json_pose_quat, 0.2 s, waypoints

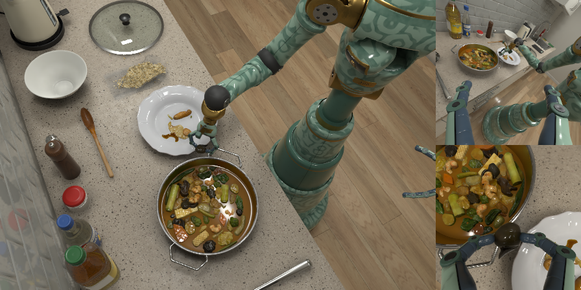R 341 -376 97, 51 -8 -85, -15 -99 0, 26, tips 0 -20 85, 0 17 84. L 382 84 378, -17 -89 -43, -93 1 36, 83, tips 0 50 96, 0 -49 97. Camera 787 -246 1027, -46 -8 -89, -30 95 6
{"right": {"position": [0.341, -0.376, 0.097], "rotation": [0.019, 0.960, -0.074, 0.269], "gripper": 0.026, "thumb": [0.000, -0.020, 0.085], "index": [0.000, 0.017, 0.084]}, "left": {"position": [0.382, 0.084, 0.378], "rotation": [0.474, 0.657, -0.530, 0.250], "gripper": 0.083, "thumb": [0.000, 0.050, 0.096], "index": [0.000, -0.049, 0.097]}}

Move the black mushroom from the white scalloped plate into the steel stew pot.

{"right": {"position": [0.382, -0.342, 0.091], "rotation": [0.030, 0.955, -0.113, 0.273], "gripper": 0.023, "thumb": [0.000, -0.019, 0.084], "index": [0.000, 0.016, 0.084]}}
